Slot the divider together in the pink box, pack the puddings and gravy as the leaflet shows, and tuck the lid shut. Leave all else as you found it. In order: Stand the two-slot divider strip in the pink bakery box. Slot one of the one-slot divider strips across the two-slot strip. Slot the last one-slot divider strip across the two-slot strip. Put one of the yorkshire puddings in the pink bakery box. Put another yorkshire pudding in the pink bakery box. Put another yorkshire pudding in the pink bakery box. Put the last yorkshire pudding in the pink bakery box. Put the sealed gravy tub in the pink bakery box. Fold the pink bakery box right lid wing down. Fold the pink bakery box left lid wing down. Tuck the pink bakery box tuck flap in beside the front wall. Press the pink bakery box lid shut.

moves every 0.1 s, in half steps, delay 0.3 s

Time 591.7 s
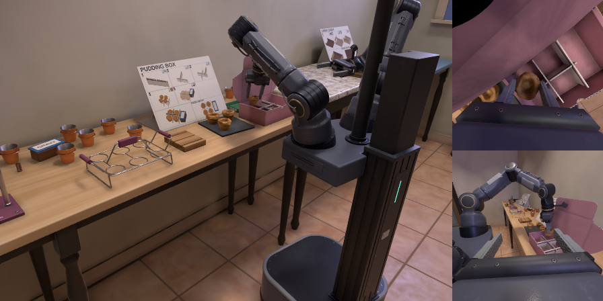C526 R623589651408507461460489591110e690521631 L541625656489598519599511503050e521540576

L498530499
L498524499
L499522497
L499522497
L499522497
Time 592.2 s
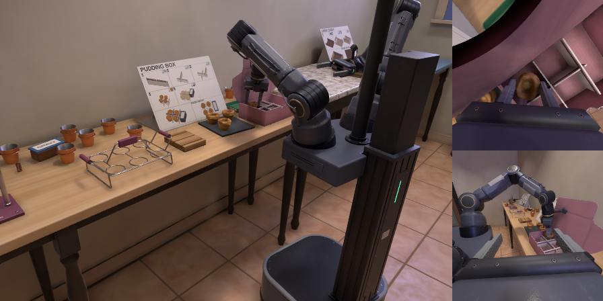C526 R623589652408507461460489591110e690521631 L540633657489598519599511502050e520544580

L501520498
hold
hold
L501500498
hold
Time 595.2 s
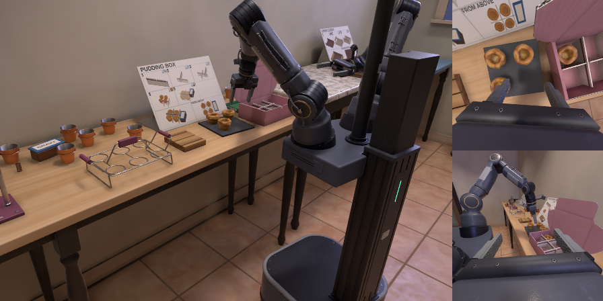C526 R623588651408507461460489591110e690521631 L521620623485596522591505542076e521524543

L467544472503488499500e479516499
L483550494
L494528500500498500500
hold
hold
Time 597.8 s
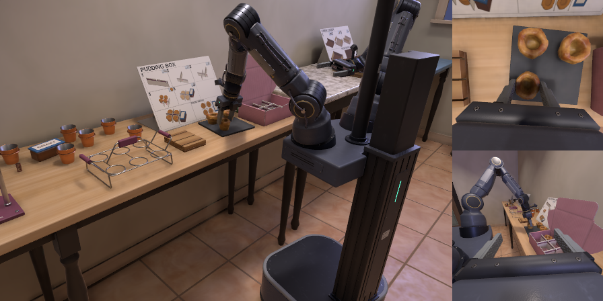C526 R623588651408507461460489591110e690521631 L505639610482596523580500560050e516528540

L515438513499506502500
L531448529497510501500
L546456551496516501500e500500519
L559460565496522501500e495508536
L564462569495524503500e495510547
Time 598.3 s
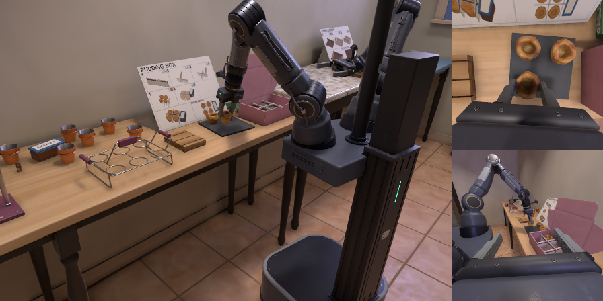C526 R623588651408507461460489591110e690521631 L507629612482596523581501558050e520525537

L566462570495524503500
L567462572495524503500
L567464572497524503500
L567468570497524503500
L566474568496522501500
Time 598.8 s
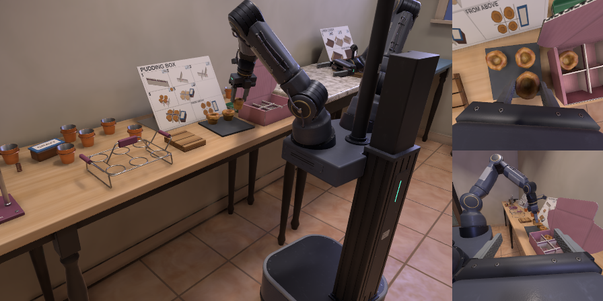C526 R623588651408507461460489591110e690521631 L522619629485596522591505541050e520526546

L568484569496522501500e507528576
L570494569495524503500
L571504572497524503500
L570512569497524503500
L564520563497522503500
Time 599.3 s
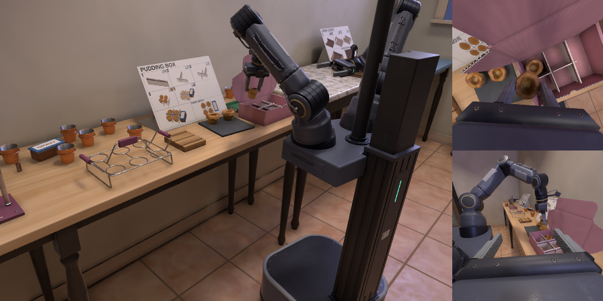C526 R623588651408507461460489591110e690521631 L540613648488597521597508521050e522530564

L554528560497520501500
L522542547e514546555
L498550533500506500500e500544538
L489536515e496528520
hold
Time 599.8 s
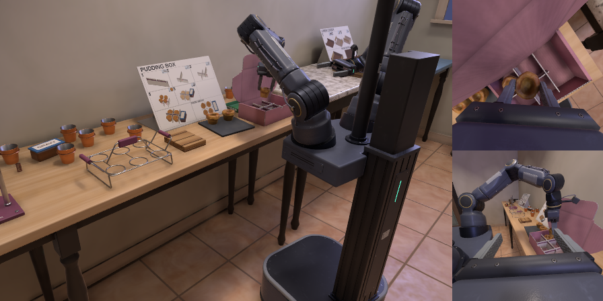C526 R623589652408507461460489591110e690521631 L556618666489598519599511501050e529539585

hold
hold
hold
hold
hold
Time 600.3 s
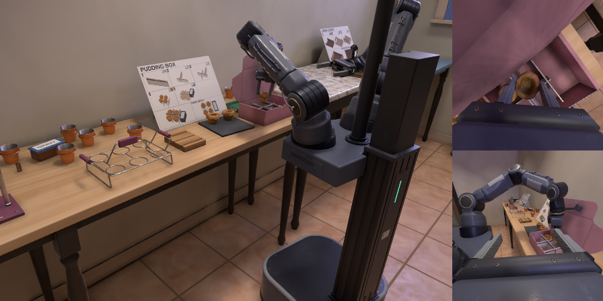C526 R623589652408507461460489591110e690521631 L555624669490598519599511500050e529545590

L499498496
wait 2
L499498497
hold
L498508499
L495526503
L492536504500502500500
L494536504
L495532503
L498526499
L499524497
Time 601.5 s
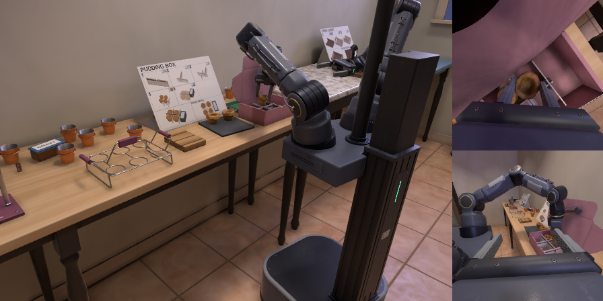C526 R623589652408507461460489591110e690521631 L554629670490598519599511500050e529547591

L499524497
L499522497
L499520497
L501516496
L501508498
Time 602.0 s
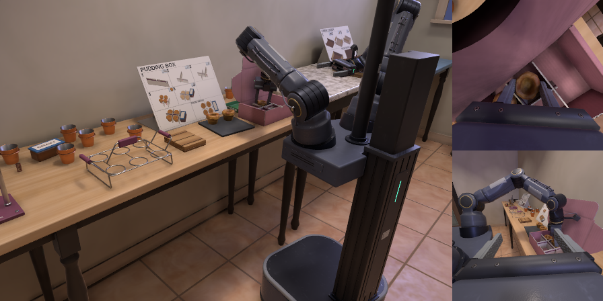C526 R623589652408507461460489591110e690521631 L554636671490598519599511499050e529550593

hold
L499498497
hold
L499498497500500500511
hold
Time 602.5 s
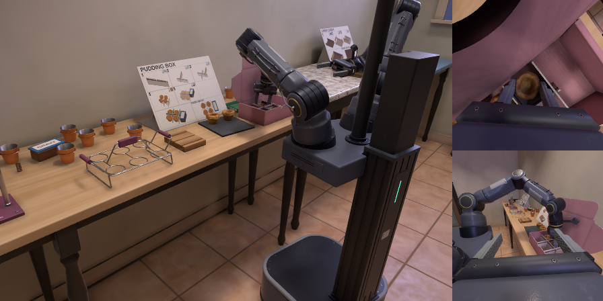C526 R623589652408507461460489591110e690521631 L554640671490598519599511499050e529552594

hold
hold
hold
hold
L501488498e496502499
L501466498e496492492
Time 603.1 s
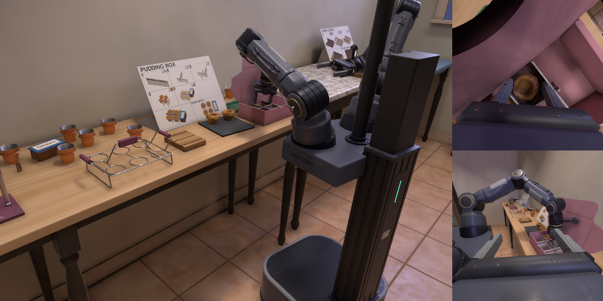C526 R623589652408507461460489591110e690521631 L553640671490598519599511499061e529552594

L502444494e499478485
L506430489e502468480
L506432475
L497442457
L477464440503502499515
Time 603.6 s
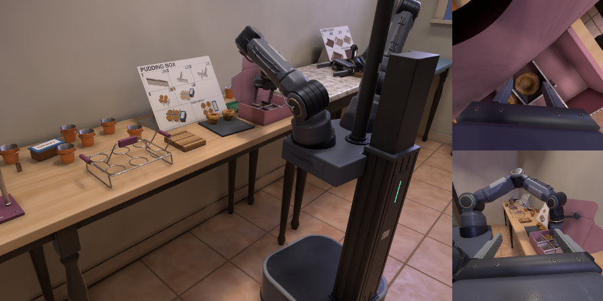C526 R623589652408507461460489591110e690521631 L554632670490598519599511499061e528549593

L452488429504502495500
L434506424504502495500
L426510423504502495500e450486416
L424508425503502497500e454490416
L421504432503502497500
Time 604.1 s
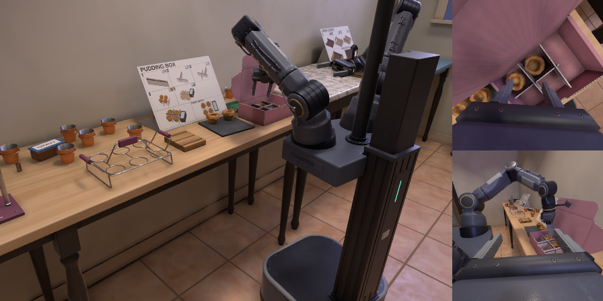C526 R623589651408507461460489591110e690521631 L546623655492597522600509498061e521538575

L417500437504502495500
L413496444504502495500
L409492449504502495500
L405488454503502497500e476510431
L404486458503502497500
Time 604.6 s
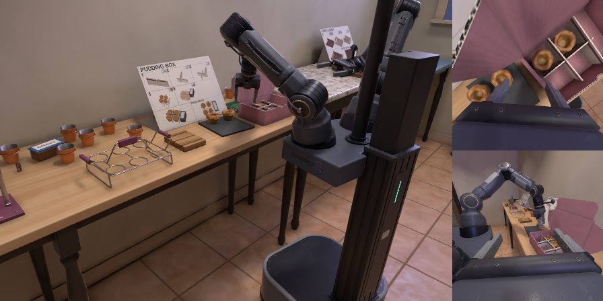C526 R623589651408507461460489591110e690521631 L527624640496597525600505497076e513536558

L404486460503502497500
L407488463503502497500
L411494464503502497500
L436514477503502497500
L464540495
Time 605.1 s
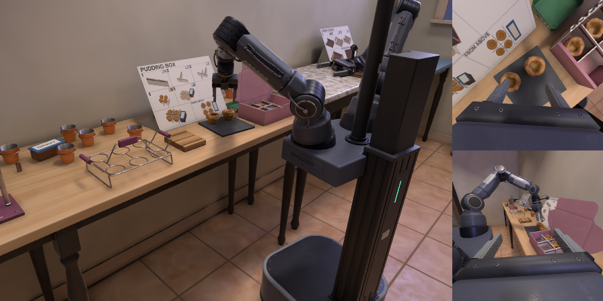C526 R623588651408507461460489591110e690521631 L503621629499596528600502495076e508537540

L486546504
L497526503
Le496508501
hold
hold
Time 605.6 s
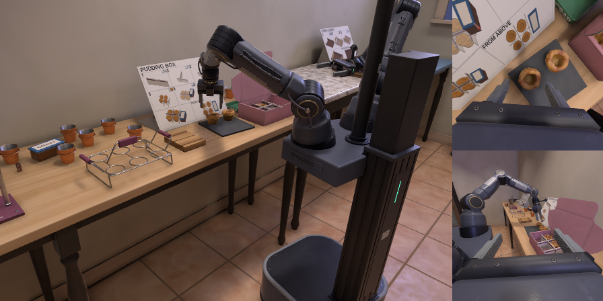C526 R622589651408507461460489591110e690521631 L491628626502596529600500493076e504544536

hold
hold
L503498499
L504498499
hold
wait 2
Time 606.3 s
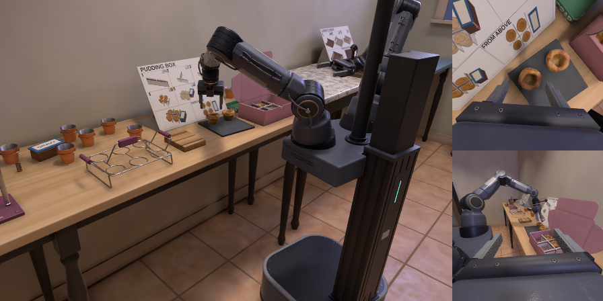C526 R622588651408507461460489591110e690521631 L491628626501596529600500494076e503545536

L504516501
L505532504
L506538506
L504534506
L503528505
L503526505
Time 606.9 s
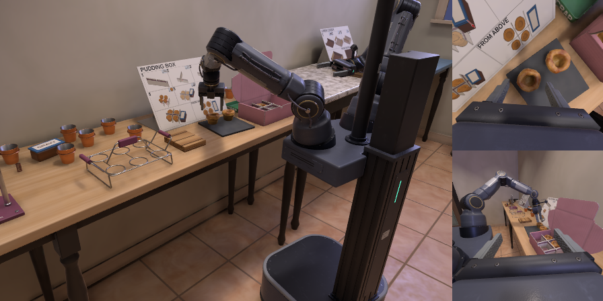C526 R623588651408507461460489591110e690521631 L492631626502596529600500494076e502546538

L501514504
hold
hold
L501498498500500500473
hold
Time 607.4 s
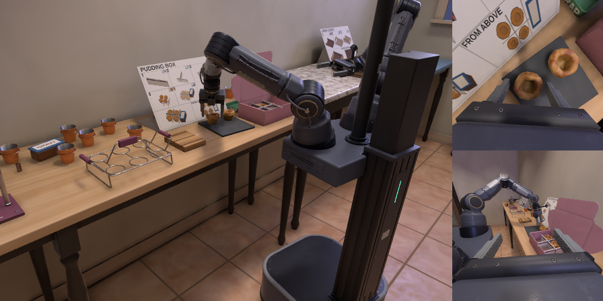C526 R622588651408507461460489591110e690521631 L492639628502596529600500493076e501549541

hold
hold
hold
hold
hold
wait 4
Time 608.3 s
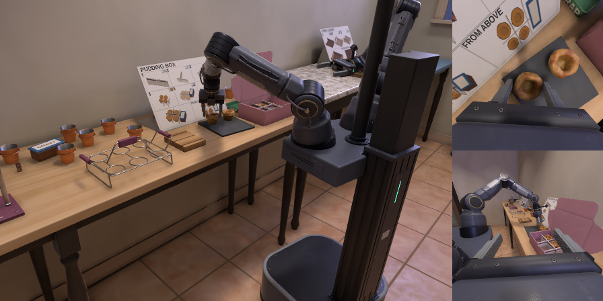C526 R622588651408507461460489591110e690521631 L492639628501596529600500494059e501549541

hold
hold
L503474499
L506448500e510480489
L520438502e515472494
L541444505496500499500e518470504
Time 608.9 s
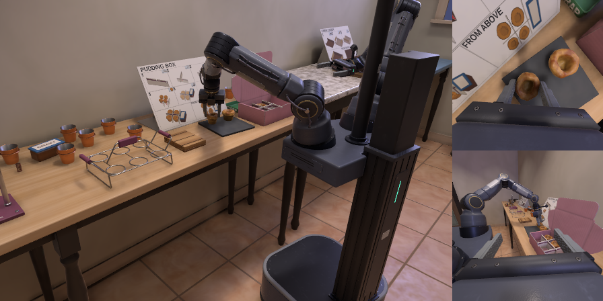C526 R622588651408507461460489591110e690521631 L492639628502596529600500494050e501549541

L565450513494500500500e524466516
L583456517493500502500e527464526
L593458518493498502500e528464530
L593458518492498499500
L594462516492500499500
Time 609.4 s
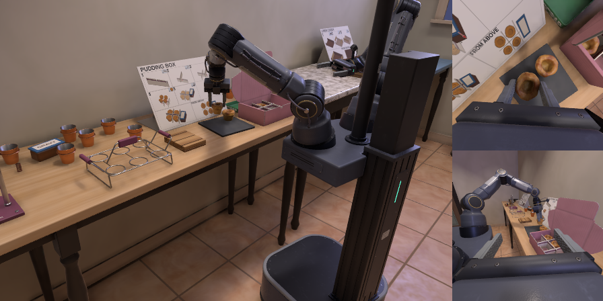C526 R622589651408507461460489591110e690521631 L500626630502596527600500494050e505542541

L593464518494500500500
L596474516494500500500
L594484514492500499500
L596496515492500499500e521500553
L596506515494500500500e519506559
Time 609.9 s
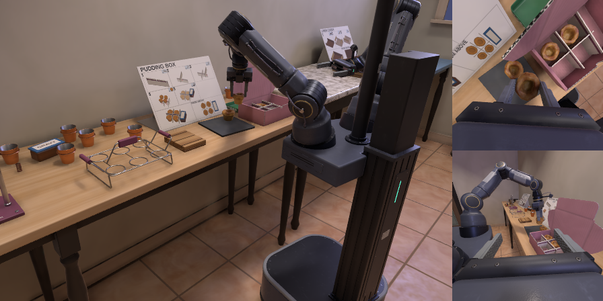C526 R623589651408507461460489591110e690521631 L524615635500598521600501495050e513533549

L592516515494500500500
L579524515494500500500
L544542519
L508552520
L494538511
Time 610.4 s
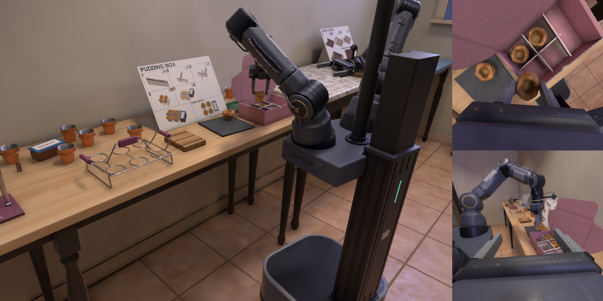C526 R623588651408507461460489591110e690521631 L548615640500599514600501495050e519532563

hold
hold
hold
hold
hold
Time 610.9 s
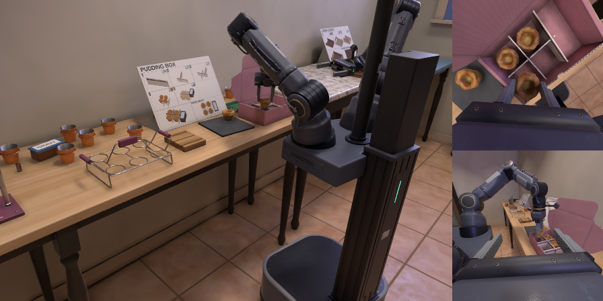C526 R623589652408507461460489591110e690521631 L554624643500599512600500495050e520536572

L499500497
hold
L499500497
hold
L499498497
hold
L499508497
L498526499
L498538499500502500500
L500538500
L499532497500502500500e492522512
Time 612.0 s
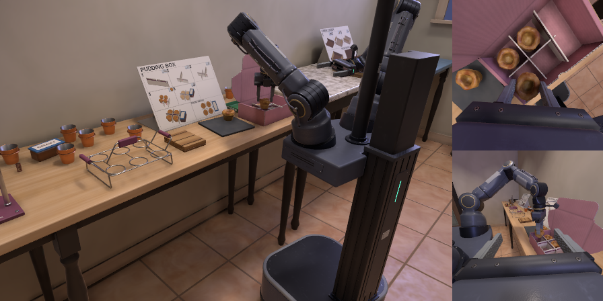C526 R623588651408507461460489591110e690521631 L553625643500599513600500495050e520537572

L499526497
L501522498
L501522498
L501522496
L499520496
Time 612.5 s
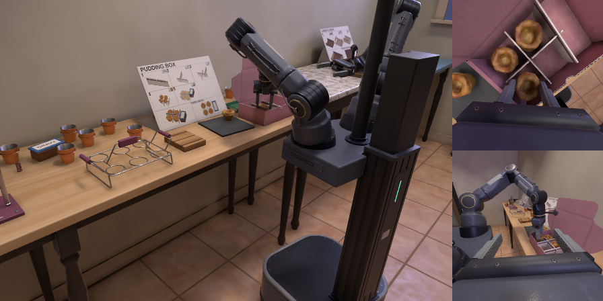C526 R623589652408507461460489591110e690521631 L553634644500599512600500494050e518541575

L501516498
L501508498
hold
hold
hold
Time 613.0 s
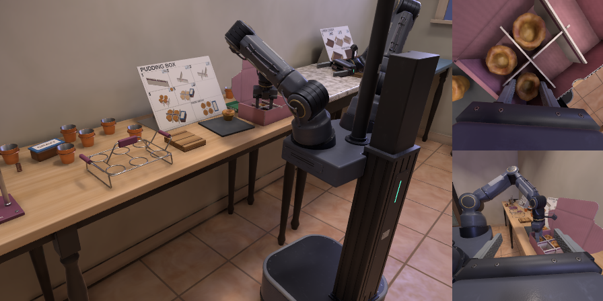C526 R623588651408507461460489591110e690521631 L553640644500599512600500494050e518544577

L499498497500500500511
hold
hold
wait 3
L501488498
L501468498
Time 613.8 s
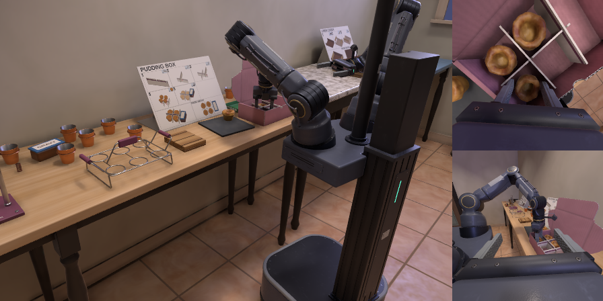C526 R623589651408507461460489591110e690521631 L553640644500599512600500494061e518544577

L501448498
L501434496
L497430491e500474468
L484436484504500499500
L458454480509500499515
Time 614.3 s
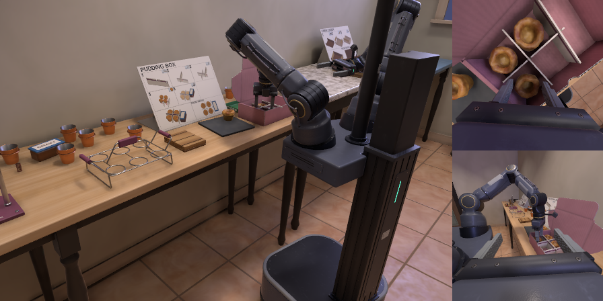C526 R623589652408507461460489591110e690521631 L553634644500599512600500494061e519541575

L427476480511500499500
L405492482513500500500
L401498482515500499500
L403496481515500499500e471508436
L399496482515500499500e472512438
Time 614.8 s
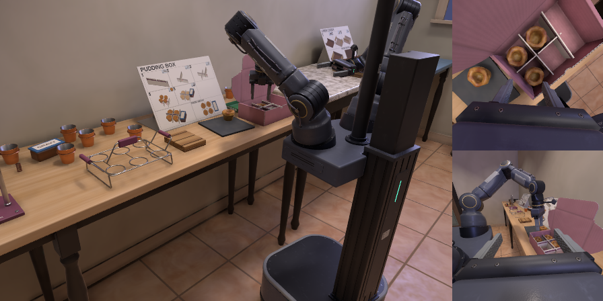C526 R623589651408507461460489591110e690521631 L545621640501598517600500494061e517535563

L404500484513500500500e476516446
L410504485513500500500e477520455
L435520493511498499500
L463544505
L489546509502500501500
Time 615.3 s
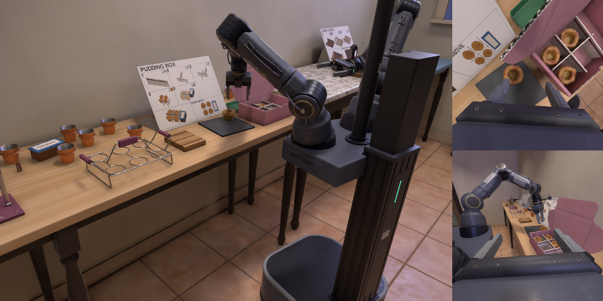C526 R623589651408507461460489591110e690521631 L519621636502596530600500493076e510537546

L498526506
hold
hold
hold
hold
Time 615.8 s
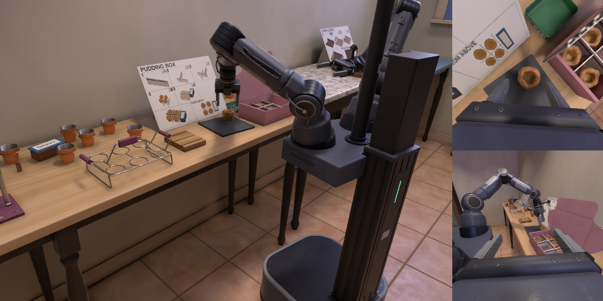C526 R622589652408507461460489591110e690521631 L509628637502594534600500494076e505542545

L503514505
L505530512
L504538514
L505532512
L501528509
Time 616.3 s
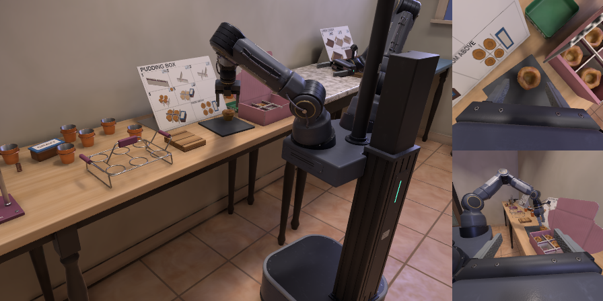C526 R623588651408507461460489591110e690521631 L510630637502594534600500494076e505542545

L502524507
L501516503
hold
hold
L501498498500500500473
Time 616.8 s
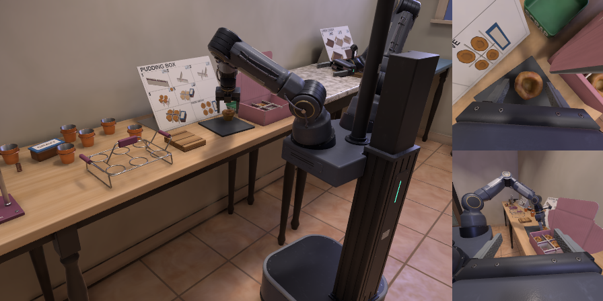C526 R623588651408507461460489591110e690521631 L510639640502594534600500494076e504547551

hold
hold
hold
hold
hold
hold
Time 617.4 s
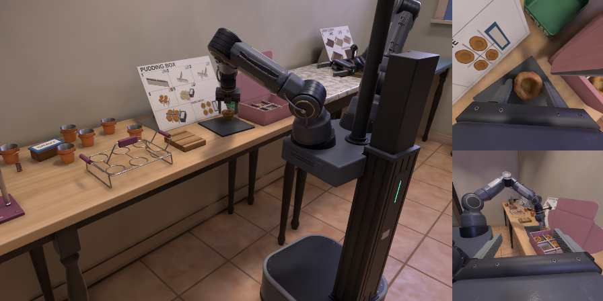C526 R623588651408507461460489591110e690521631 L510639641502594534600500494059e503547551

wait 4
L501500498500500500497
L503500499500500500496
L503500499500500500508
hold
hold
hold
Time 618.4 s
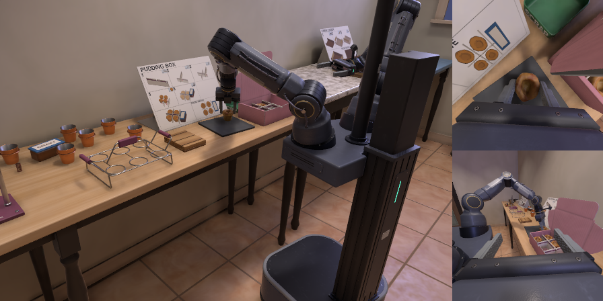C526 R623588651408507461460489591110e690521631 L510639641502594534600500494050e503547551

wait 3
L501498498
hold
hold
L501472498
L504446499
L520434496
L538438493496500501500
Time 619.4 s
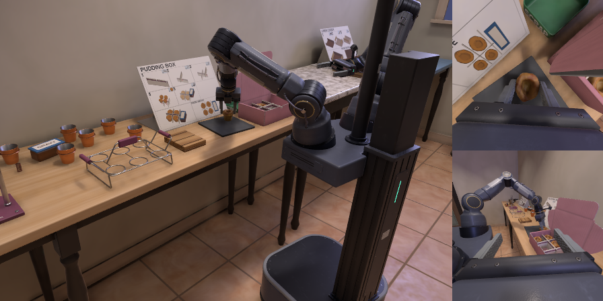C526 R623588651408507461460489591110e690521631 L510639641502594534600500494049e504547551

L559442492494500500500
L574442493492500499500
L584446494492500499500e530466512
L587452497491502501500e527474519
L587466505491502501500
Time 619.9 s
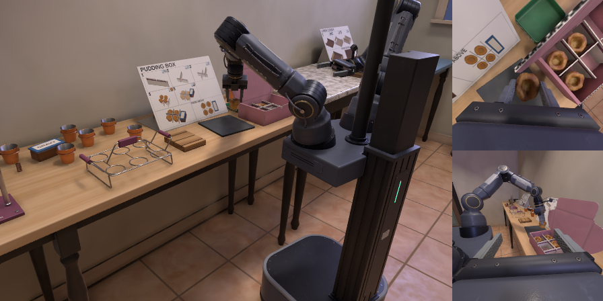C526 R623588651408507461460489591110e690521631 L519623640502595531600500494049e509538549

L588474514492502499500
L589486523492500499500
L589498529491500501500
L589506536491500501500
L590512540492502499500e531524586
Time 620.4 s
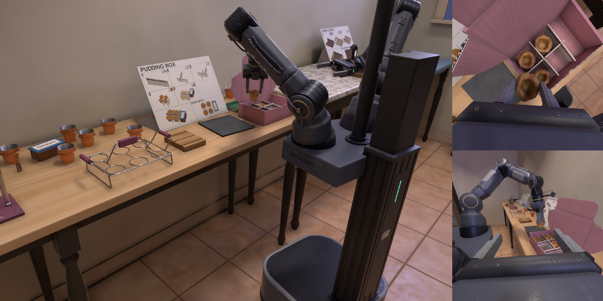C526 R623588651408507461460489591110e690521631 L542613642502597524600500493049e517531556

L581518541492502499500e530530583
L568524537494502500500e532530576
L536538531496500501500
L507550523
L494536513
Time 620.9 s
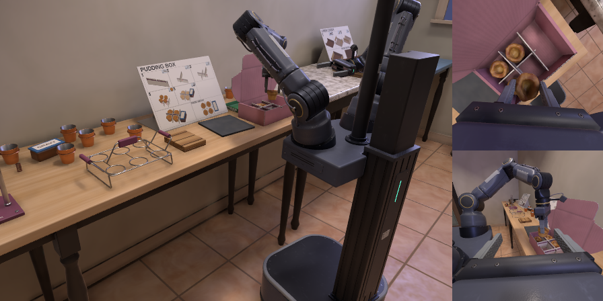C526 R623588652408507461460489591110e690521631 L564616652501599516600500492049e525535576

L495512503
hold
hold
L499516497500504500500
L498534499500506500500
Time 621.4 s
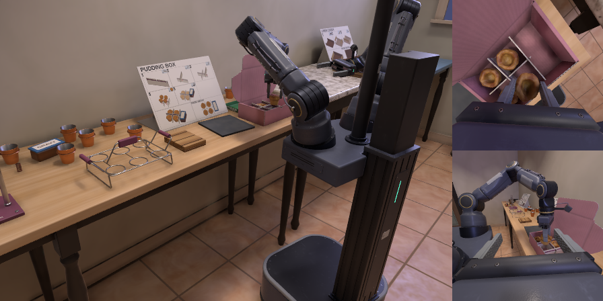C526 R623588651408507461460489591110e690521631 L567624657501599514600500492049e528540585

L499542497500506500500
L501536498503506499500
L499528497
L499524497
L499522497500500500500
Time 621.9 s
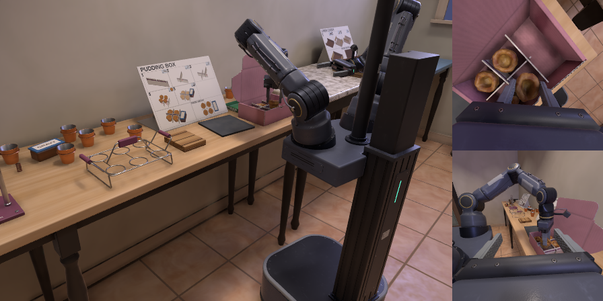C526 R623589652408507461460489591110e690521631 L567631657501599514599500489049e527543587

L501520498e495516509
L501520496
L499520496
L499512497
L499504497
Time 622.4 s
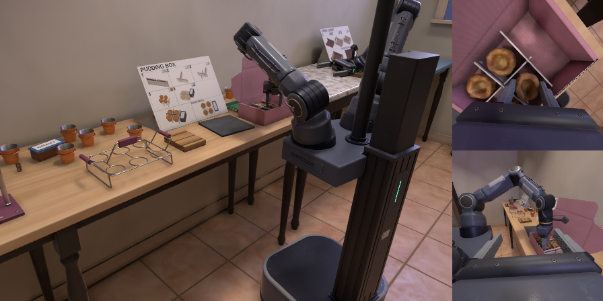C526 R623588652408507461460489591110e690521631 L567637657502599515599500487049e526546589

hold
hold
L501498498500500500512
hold
hold
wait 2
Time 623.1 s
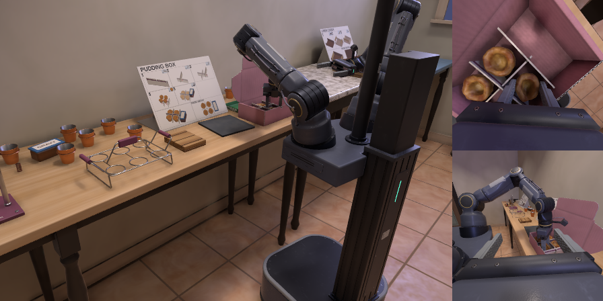C526 R623589652408507461460489591110e690521631 L566640657502599515599500488049e526548589

hold
L499488497
L499466497
L499444496
L502428494
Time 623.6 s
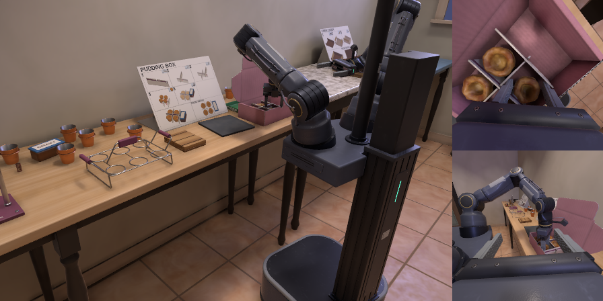C526 R623589652408507461460489591110e690521631 L567640657502599515599500487061e526548590

L496430486500502500500
L480440472500506500500e482476458
L454464460503512499514
L426486450503518499500
L410500447503520497500
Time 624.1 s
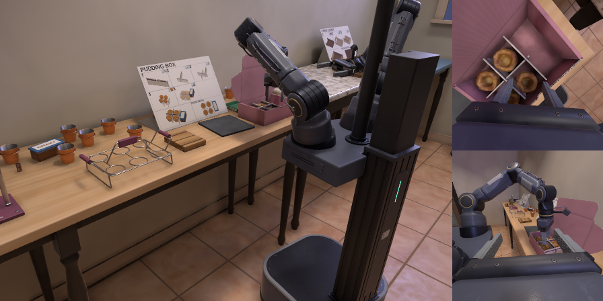C526 R623589652408507461460489591110e690521631 L566626656502599515599500487061e527541584

L410504447503520497500
L410504447504522499500e453506424
L410504447504522499500e457510425
L407504451504522499500e463514427
L405504454503520499500
